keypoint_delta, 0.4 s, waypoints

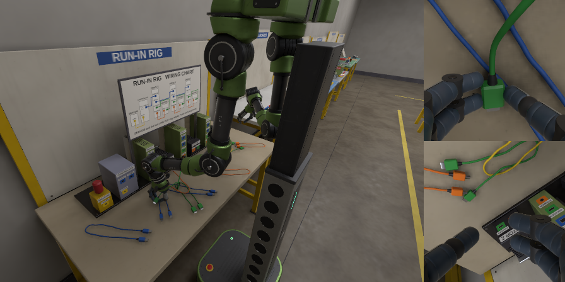R 245 599 1338, -37 91 18, -85 -26 -45, 28, tips 0 -23 146, 12 22 147, -12 22 147. L -248 818 791, -25 96 14, 88 28 -39, 18, tips 0 17 146, 12 -19 147, -12 -17 147. Base. Camera 843, 2 50 87, 100 -5 0

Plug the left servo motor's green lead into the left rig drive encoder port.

R499500501t500500500i500501500m500500500 L477502528525499455552518443t500493498i500506498m500505498 B500500500
